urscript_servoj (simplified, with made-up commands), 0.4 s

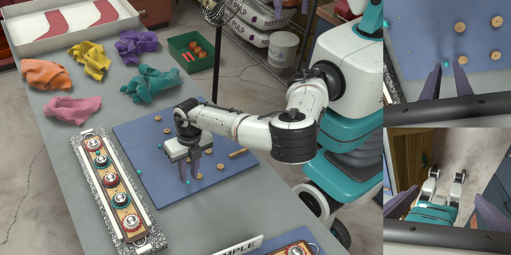R joints 118 22 -96 74 -47 106 -122, 425 -85 280, -29 12 -95, -2 -99 -12, 128. L joints 58 132 -80 125 99 -67 -12, 160 541 49, 0 0 -100, -8 -100 0, 26. Torso joints 355. Base. Camera -399 908 923, 59 -40 -71, -56 -83 0
right: servoj([2.0653, 0.3851, -1.6771, 1.2940, -0.8264, 1.8414, -2.1375])
right: rq_move(0)
left: servoj([1.0168, 2.3032, -1.3972, 2.1754, 1.7347, -1.1607, -0.2088])
left: rq_move(203)
set_torso([0.355])
set_base([0.000, 0.000, 0.0000])

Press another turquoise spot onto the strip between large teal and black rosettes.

left: servoj([1.0103, 2.2808, -1.4366, 2.1618, 1.7089, -1.1227, -0.2054])
set_base([0.000, 0.000, -0.0001])
